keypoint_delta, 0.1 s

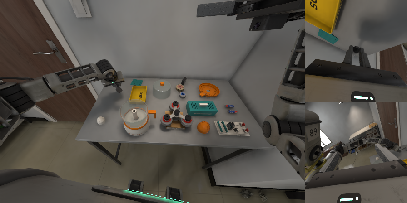R 111 19 232, -100 7 -7, -5 28 96, 110. L -225 419 504, -9 85 51, -94 10 -33, 19. Base. Head 9 49. Camera 1316, 0 75 66, 100 0 0

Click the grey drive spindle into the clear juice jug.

R500500500 L503468494524513480501512477 B500500500
